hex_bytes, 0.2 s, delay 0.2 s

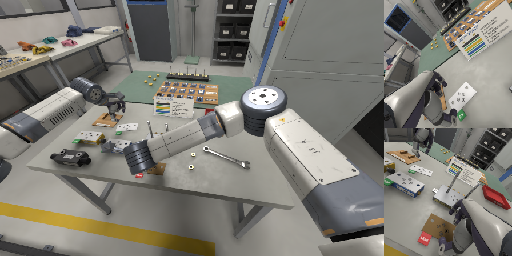R -170 489 327, -21 98 3, 15 0 99, 40, tips 15 9 115, 15 84 116, 6 43 74, -10 40 66, -21 39 60. L -353 439 559, -4 100 0, -6 0 -100, 40, tips 15 -10 116, 15 -84 117, 6 -44 74, -10 -40 66, -22 -39 59. Base. Head -2 43. Camera 532, 0 68 73, 100 0 0

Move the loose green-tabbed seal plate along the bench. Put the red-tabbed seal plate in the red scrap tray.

80080080080080080096F8008008008008008008008008008008008008008008008017DC8E07FE817776978800800800800800800800800800800800800800800800800800800800800
